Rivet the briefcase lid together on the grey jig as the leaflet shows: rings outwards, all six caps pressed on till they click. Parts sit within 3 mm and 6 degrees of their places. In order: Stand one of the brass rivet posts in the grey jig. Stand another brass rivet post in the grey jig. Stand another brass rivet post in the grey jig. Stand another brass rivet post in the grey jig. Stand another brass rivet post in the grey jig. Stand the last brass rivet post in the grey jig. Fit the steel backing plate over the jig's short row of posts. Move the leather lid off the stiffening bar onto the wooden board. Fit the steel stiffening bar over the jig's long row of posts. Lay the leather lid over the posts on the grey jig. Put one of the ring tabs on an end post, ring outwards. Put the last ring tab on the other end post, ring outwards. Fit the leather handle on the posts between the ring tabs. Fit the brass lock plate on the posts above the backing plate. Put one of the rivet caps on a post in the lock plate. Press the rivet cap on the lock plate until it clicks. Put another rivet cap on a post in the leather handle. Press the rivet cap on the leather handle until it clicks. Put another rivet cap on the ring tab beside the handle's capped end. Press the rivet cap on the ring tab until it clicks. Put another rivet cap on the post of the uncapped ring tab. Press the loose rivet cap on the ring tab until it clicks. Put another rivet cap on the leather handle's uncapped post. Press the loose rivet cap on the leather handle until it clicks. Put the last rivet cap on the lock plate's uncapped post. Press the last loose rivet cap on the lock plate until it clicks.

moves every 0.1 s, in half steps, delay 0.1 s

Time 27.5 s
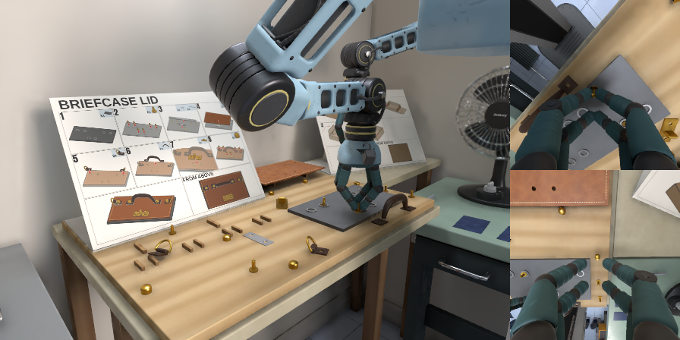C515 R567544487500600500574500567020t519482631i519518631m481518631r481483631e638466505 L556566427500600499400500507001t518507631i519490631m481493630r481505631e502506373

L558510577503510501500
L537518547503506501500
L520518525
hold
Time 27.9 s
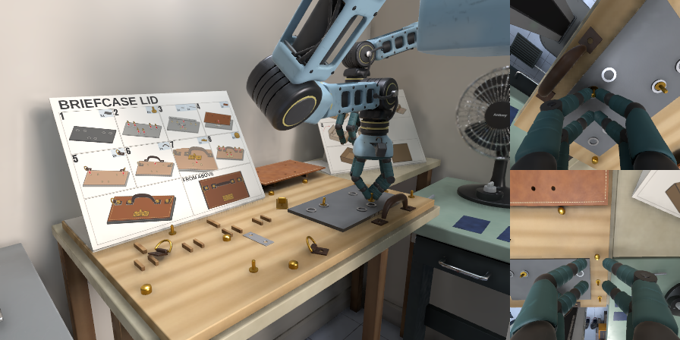C515 R568544487500600500574500567020t519482631i519518631m481518631r481483631e638466505 L567567443500600499401500514001t518507631i519490631m481493630r481505631e514508389

L503506501
hold
hold
hold
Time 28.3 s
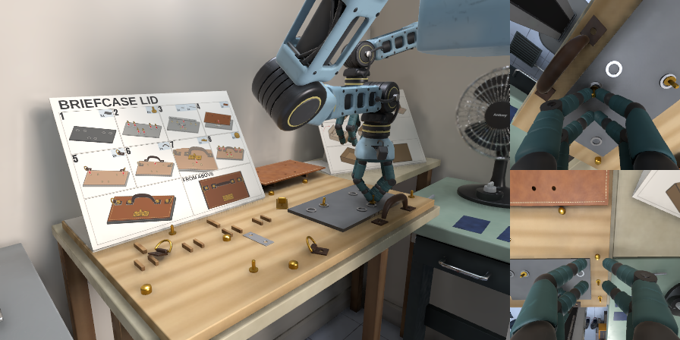C515 R568544487500600500574500567020t519482631i519518631m481518631r481483631e638466505 L568569444500600500401500514001t518507631i519490631m481493630r481505631e514508389

hold
hold
L498500497
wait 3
L498500497
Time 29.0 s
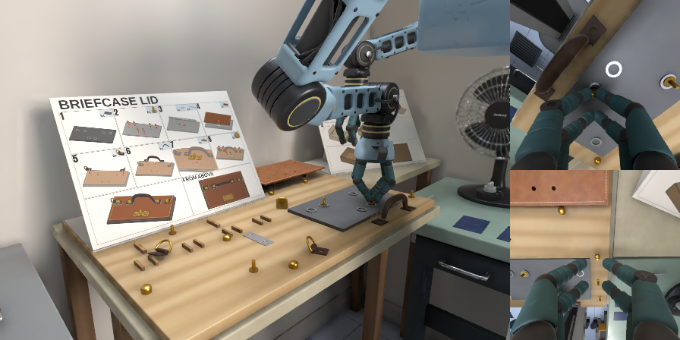C515 R568544487500600500574500567020t519482631i519518631m481518631r481483631e638466505 L568569443500600500401500514001t518507631i519490631m481493630r481505631e514508389

L496502498
L496504498
L497506499
L499506498
L501506497
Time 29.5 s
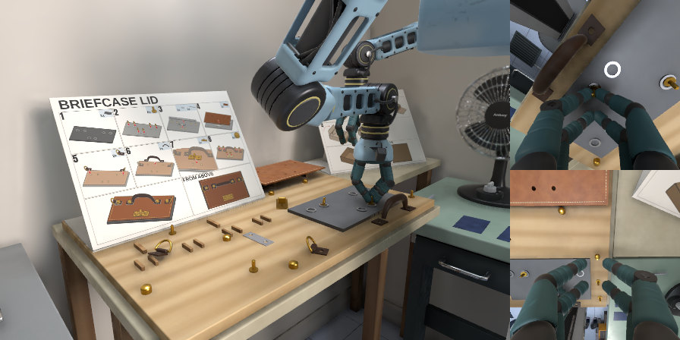C515 R568544487500600500574500567020t519482631i519518631m481518631r481483631e638466505 L567570444500600500401500514001t518507631i519490631m481493630r481505631e514508389

hold
hold
hold
R505504494500486500500 Lt500495498i500508496m500506497r500494497
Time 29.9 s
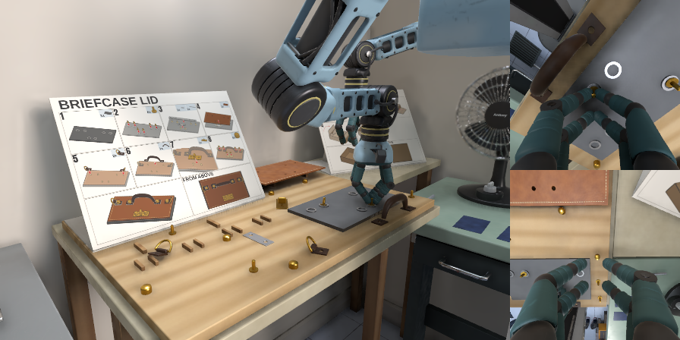C515 R568544487500600500574500567020t519482631i519518631m481518631r481483631e638466505 L567570443500600500401500514001t518507631i519490631m481493630r481505631e514509389

R514510488500468500500 L499498498t500498499i500503499m500502499r500498499
R527524479500446500500 Lt500501500i500499500m500499500r500501500
R540536470500428500500 L501494497t500503500i500497500m500497500r500503500
R556550458500418500500 L501488497t500505500i500495500m500495500r500505500
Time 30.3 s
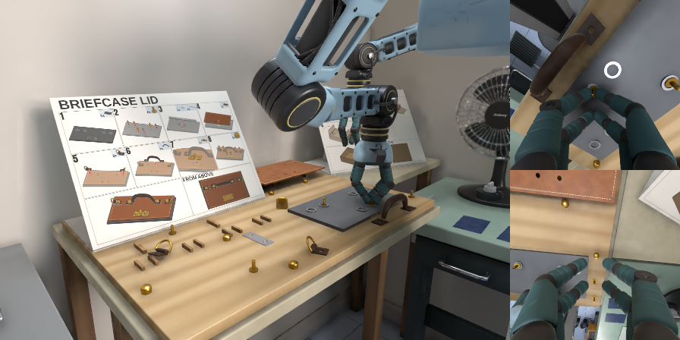C515 R570547485500600500559500581020t519482631i519518631m481518631r481483631e640466505 L567570444500600500401500514004t518508631i519488632m481492631r481506631e514508389

R570560449500414500500e530512494 L499482496500502500500t500511500i500490499m500491500r500511500
R574568446500414500500e530512494 L491474484500516500500t500509500i500494499
R574570446500416500500e524514493 L482470466500532500500t500505500i500498500
R563564451500428500500 L466470443500556500500
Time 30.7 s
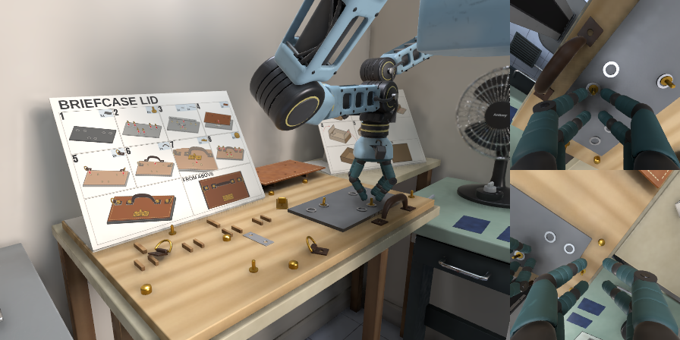C515 R580556478500600500517500598020t519482631i519518631m481518631r481483631e644468504 L567567443500600500401500516020t519517631i519481631m481485631r481514631e513508389

R549554461500444500500 L451474427500574500500
R532540473500466500500 L446478416498586501500r500501500
R520526484 L443480411498590501500
L445480409497592499500
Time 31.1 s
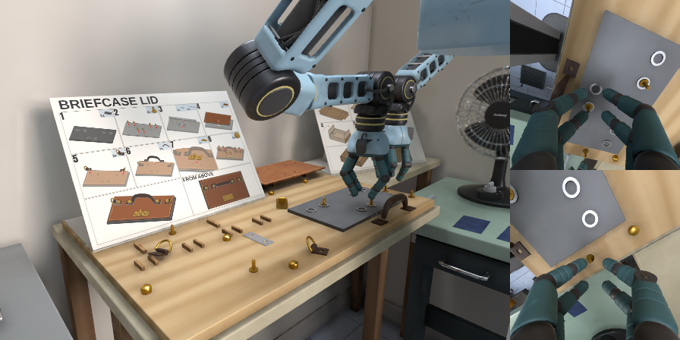C515 R590566471500600500481500598020t519482631i519518631m481518631r481483631e646471503 L560563432500600501415499553020t519518631i519482631m481483631r481518631e502503382

R505504497 L446480411497592499500
L450482418497592499500
L457486430498588501500
L468490447498576501500
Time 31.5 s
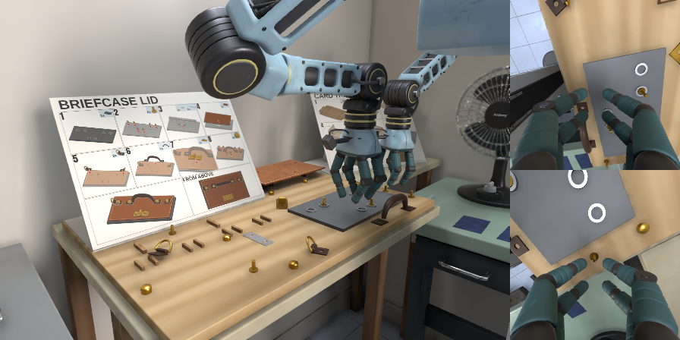C515 R591568471500600500479500598020t519482631i519518631m481518631r481483631e647472503 L549559416500600501461499592020t519518631i519482631m481483631r481518631e488491369

L477492463498558501500
L487496477498536501500
hold
hold
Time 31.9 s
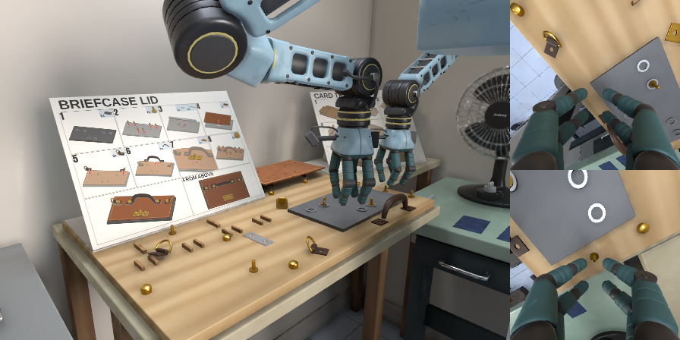C515 R591568471500600500479500598020t519482631i519518631m481518631r481483631e647472503 L546558410500600500492500600020t519518631i519482631m481483631r481518631e485487366

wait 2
R501500497
hold
L502498499
R499500498
hold
L502500499
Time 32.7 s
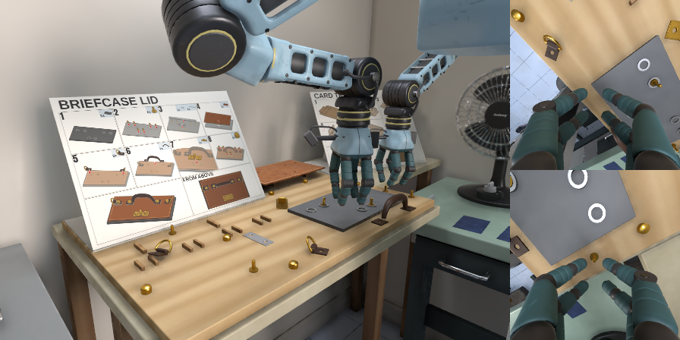C515 R591568471500600500479500598020t519482631i519518631m481518631r481483631e647472503 L545558410500600500494500600020t519518631i519482631m481483631r481518631e485487366

R501500497
hold
Rt500505500i500494500m500495500r500505500
R502510496
R504520495t500505500i500494500m500495500r500505500
R502524496t500505500i500494500m500495500r500505500
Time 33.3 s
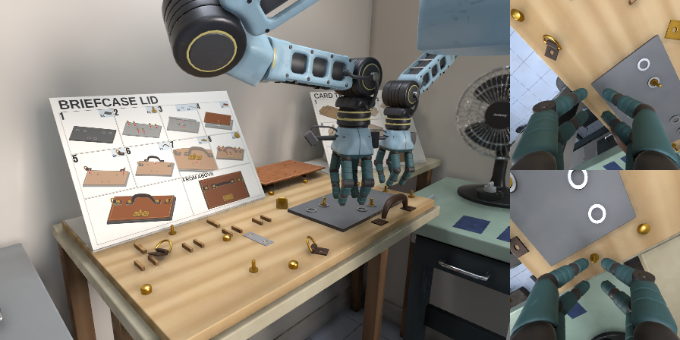C515 R591569470500600500479500598012t519486631i519514631m481514631r481486631e646473503 L546558410500600500494500600020t519518631i519482631m481483631r481518631e485487366

R501518497t500505500i500494500m500495500r500505500
R501510497t500505500i500494500m500495500r500505500
Rt500506500i500494500m500495500r500505500
Rt500500499i500499499m500495500r500505500
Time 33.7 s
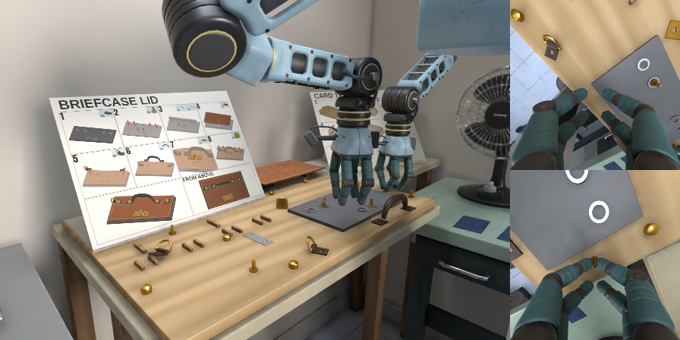C515 R591572470500600500479500598003t519490631i519509632m481510631r481491631e645474503 L546558410500600500494500600020t519518631i519482631m481483631r481518631e485487366

Rt500503499i500495498m500498499r500502499
Rt500506497i500489495m500494497r500506497
Rt500508497i500487494m500491495r500509495
R502496499
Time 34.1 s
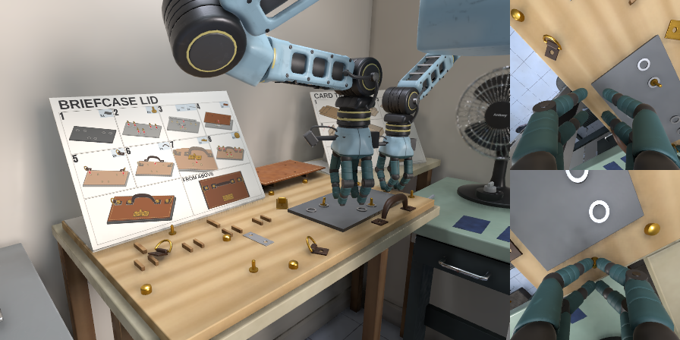C515 R591572470500600500479500598001t519491631i519508632m481507631r481494631e645474503 L546558410500600500494500600020t519518631i519482631m481483631r481518631e485487366

R499488498
R489478498
R474468494
R449468489
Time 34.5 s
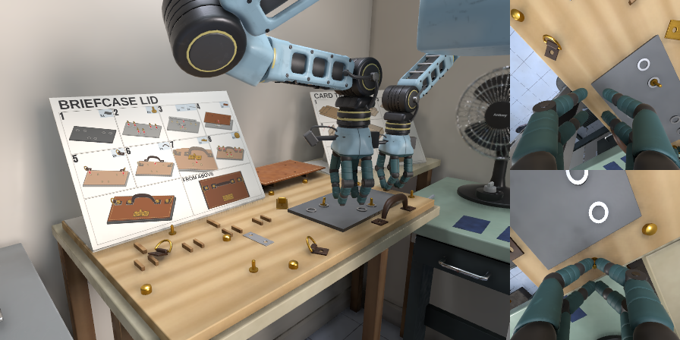C515 R591571470500600500479500598000t519491631i519508632m481506630r481494630e645474503 L546558410500600500494500600020t519518631i519482631m481483631r481518631e485487366

R429472489
R427490490
R440504491
R460512491
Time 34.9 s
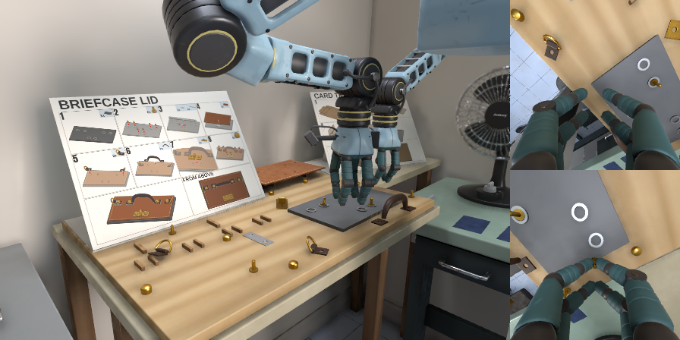C515 R580566469500600500479500598000t519491631i519508631m481506630r481494630e637474504 L546558410500600500494500600020t519518631i519482631m481483631r481518631e485487366

R479512495
R492508496
hold
hold
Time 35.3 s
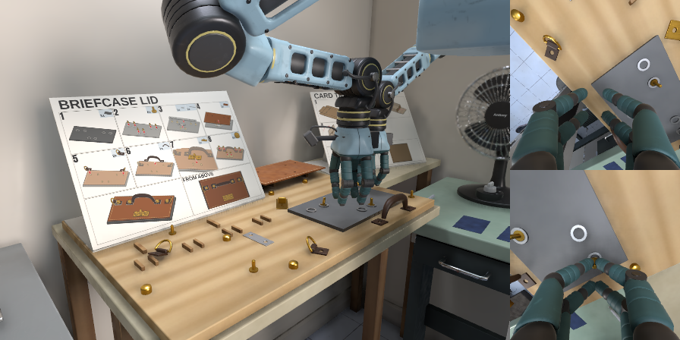C515 R575568468500600500479500598000t519491631i519508631m481506630r481494630e631476503 L546558410500600500494500600020t519518631i519482631m481483631r481518631e485487366

hold
R499500498
R499502498
R499504498
R499506498
R501508497
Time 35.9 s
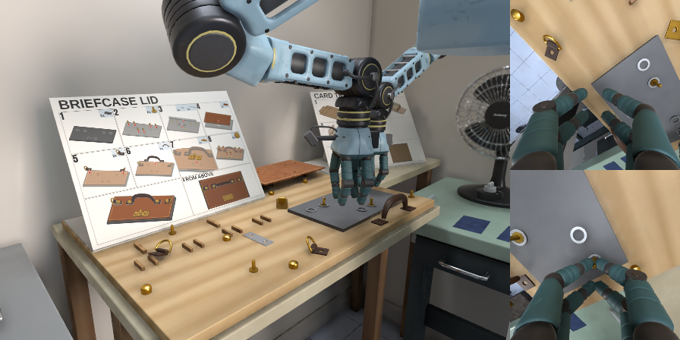C515 R574569468500600500479500598000t519491631i519508631m481506630r481494630e631476503 L545558410500600500494500600020t519518631i519482631m481483631r481518631e485487366

R502508499
hold
hold
hold
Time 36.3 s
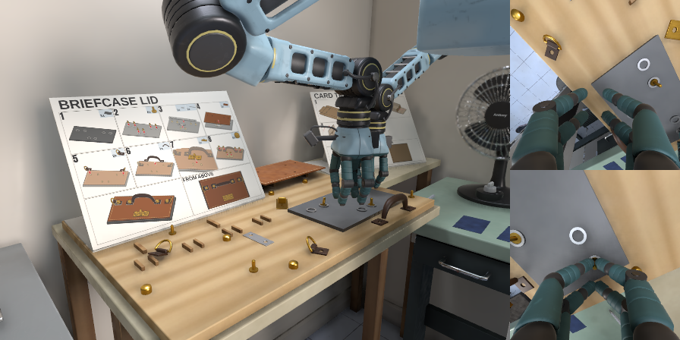C515 R574570468500600500479500598000t519492631i519508631m481506630r481494630e631477503 L546558410500600500494500600020t519518631i519482631m481483631r481518631e485487366

hold
Rt500504499i500494498m500496498r500504498
R502498499t500499500i500501500m500499500r500499500
Rt500497500i500504500m500502500r500498500
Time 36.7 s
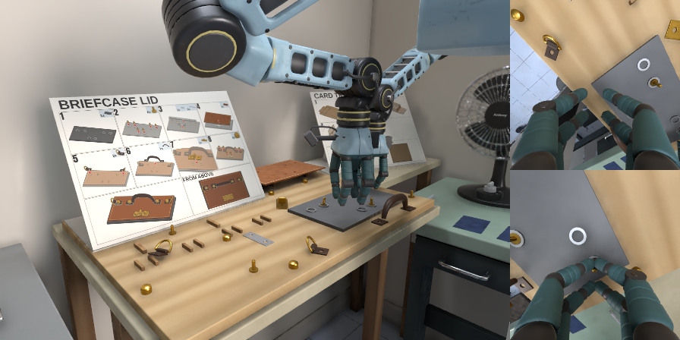C515 R574570468500600500479500598000t519493631i519507631m481507630r481494631e631477503 L545558410500600500494500600020t519518631i519482631m481483631r481518631e485487366

R503494498t500494500i500506500m500504500r500496500
R505488497500502500500t500490500i500512500m500510500r500491500
R511480495500506500500i500509500r500491500
R534478486500510500500t500495500m500507500r500492500
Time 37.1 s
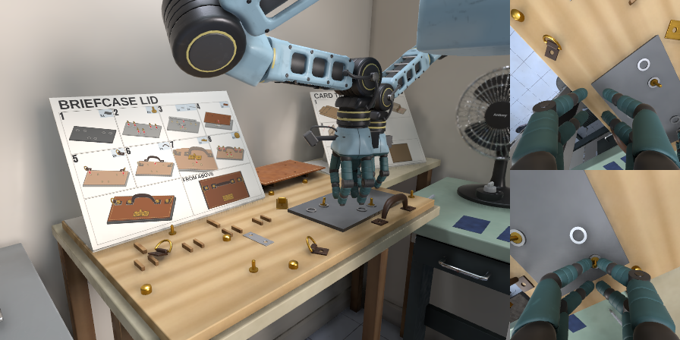C515 R575569468500600500479500598009t519487631i519512631m481510630r481490631e631476503 L546558410500600500494500600020t519518631i519482631m481483631r481518631e485487366

R563482478500512500500i500502500m500504500e546488502
R596490467500514500500 Le496494505
R619496461500514500500
R618498460499514498500
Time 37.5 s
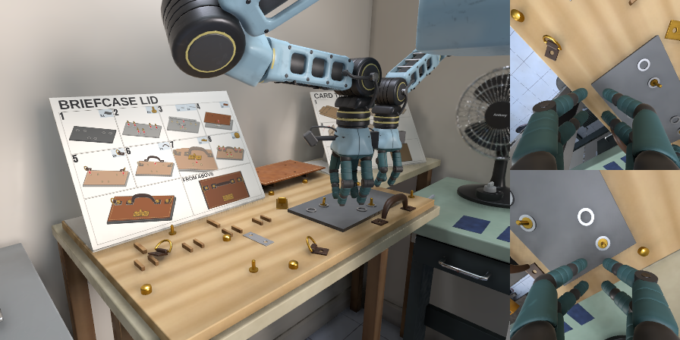C515 R586566464499600500487500599020t519482631i519518631m481517631r481482631e643474503 L545558410500600500494500600020t519518631i519482631m481483631r481518631e485487367

R600502465499514498500
R566508476501512497500
R539512485502510499500
R517510493
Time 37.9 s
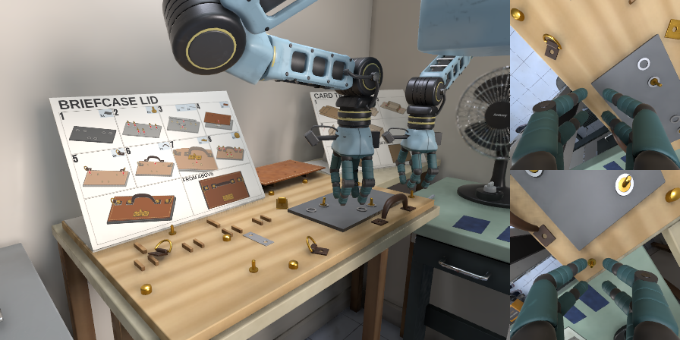C515 R601567459500600500494500600020t519482631i519518631m481518631r481482631e653474501 L546558410500600500494500600020t519518631i519482631m481483631r481518631e485487367

R505506497
hold
hold
hold
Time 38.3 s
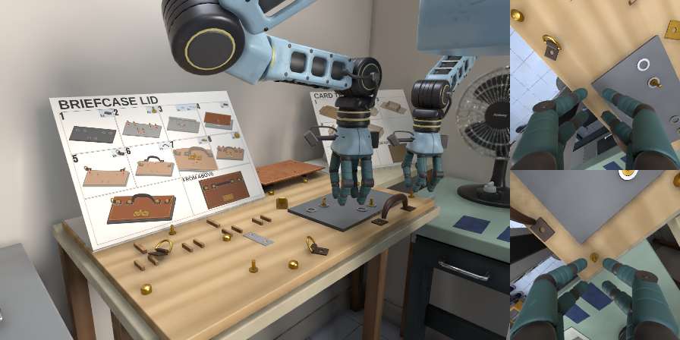C515 R603568458500600500497500600020t519482631i519518631m481518631r481482631e654475500 L546558410500600500494500600020t519518631i519482631m481483631r481518631e485487367

R501510497t500504500i500495500m500496500r500504500
R502520496
R502524496t500504500i500495500r500504500
R502518496t500504500i500495500m500496500r500504500
R501510497t500504500i500495500m500496500r500504500
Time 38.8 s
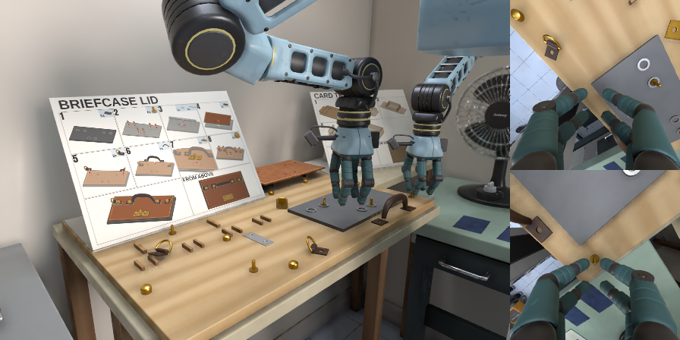C515 R603571458500600500496500600012t519486631i519514631m481514631r481485631e653476500 L546558410500600500494500600020t519518631i519482631m481483631r481518631e485487367

R501504497t500504500i500495500r500504500
Rt500504500i500495500m500496500r500504500
Rt500505500i500495500m500496500r500504500
Rt500499500i500500499r500504500
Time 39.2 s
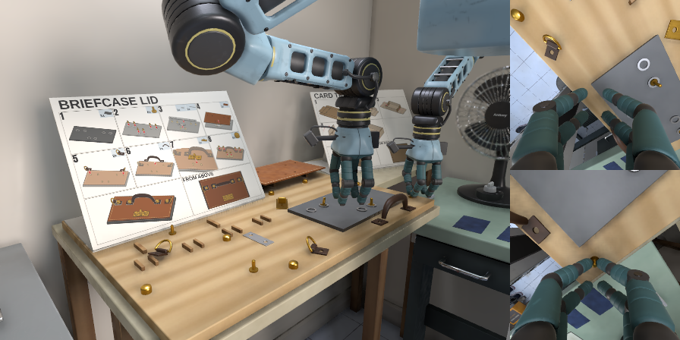C515 R603572458500600500497500600003t519490631i519510631m481511631r481490631e652477500 L546558410500600500494500600020t519518631i519482631m481483631r481518631e485487367

Ri500500499m500496500r500504500
R500494500m500496500r500504500
R497486499t500504499i500494498m500498499r500502499
R477476499500506500500t500508497i500490496m500494496r500507496
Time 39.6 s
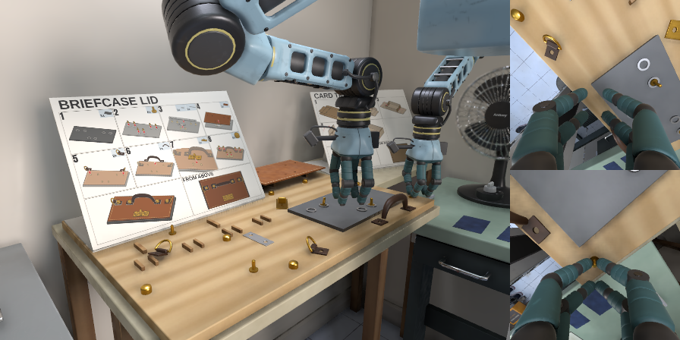C515 R603572458500600500497500600005t519489631i519510631m481507631r481493631e653477500 L546558410500600500494500600020t519518631i519482631m481483631r481518631e485487367

R452472497500514500500t500509497i500488495m500492495r500508495
R416472498500524500500t500507497m500492496r500508496
R387478498500532500500e404514513
R370480498498536501500
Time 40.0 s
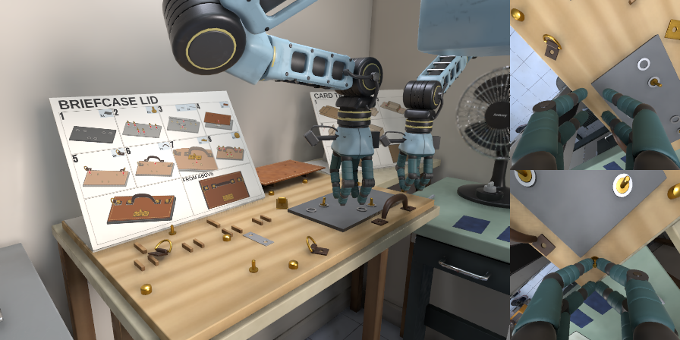C515 R594567458500600500506500600001t519491631i519508631m481506630r481494630e643478502 L546558410500600500494500600020t519518631i519482631m481483631r481518631e485487367

R368484496498536501500i500489496
R386496497498532501500
R410508497500526500500
R443516498501516502500
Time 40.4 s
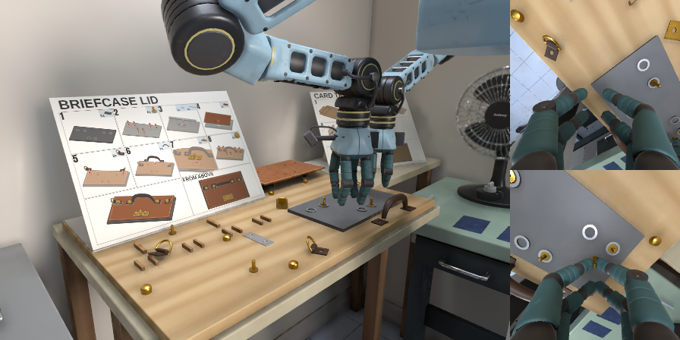C515 R574566458501600500524500597001t519491631i519508631m481506630r481494630e629480501 L545558410500600500494500600020t519518631i519482631m481483631r481518631e485486367

R470516499
R489512498
hold
hold
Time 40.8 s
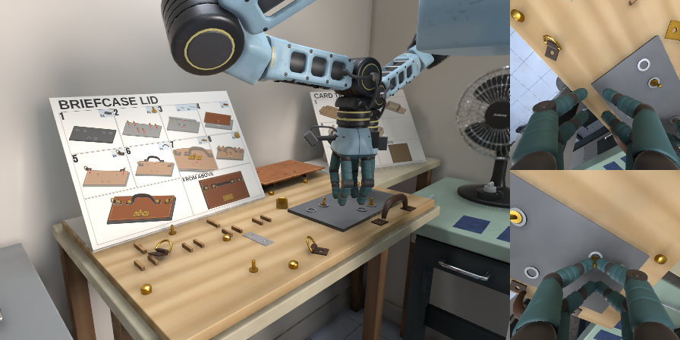C515 R566568458500600500531500595001t519491631i519508631m481506630r481494630e623483499 L545558410500600500494500600020t519518631i519482631m481483631r481518631e485486367

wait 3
R501498502
hold
R503498501
hold
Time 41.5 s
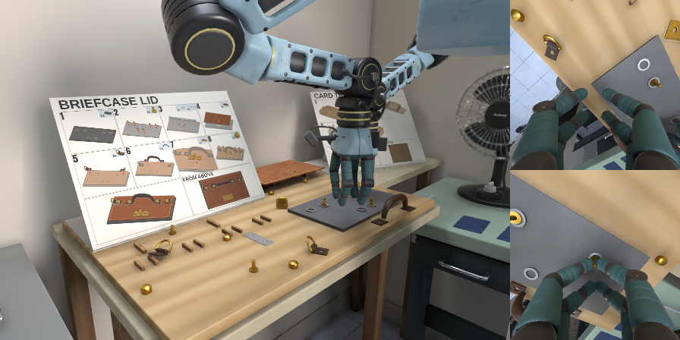C515 R566568458500600500531500595001t519491631i519508631m481506630r481494630e623483499 L545558410500600500494500600020t519518631i519482631m481483631r481518631e485486367

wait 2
R502504499
R502508499
R502510499
R502508499
